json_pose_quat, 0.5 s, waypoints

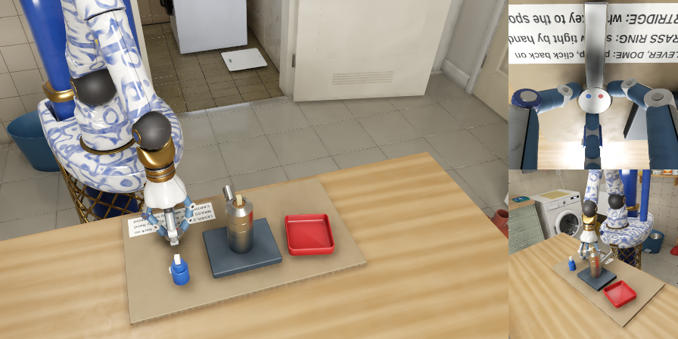R 448 -21 36, 18 -6 -98, 77 63 10, 36, tips 0 -25 145, 24 13 145, -24 12 145. Camera 1063 -245 781, -60 44 -67, 60 80 -1
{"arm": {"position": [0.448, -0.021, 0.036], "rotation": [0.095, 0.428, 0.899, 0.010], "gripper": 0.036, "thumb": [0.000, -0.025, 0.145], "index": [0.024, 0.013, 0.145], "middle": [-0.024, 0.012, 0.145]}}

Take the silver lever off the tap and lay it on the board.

{"arm": {"position": [0.449, -0.020, 0.036], "rotation": [0.094, 0.428, 0.899, 0.008], "gripper": 0.043, "thumb": [0.000, -0.029, 0.145], "index": [0.026, 0.014, 0.145], "middle": [-0.027, 0.015, 0.145]}}
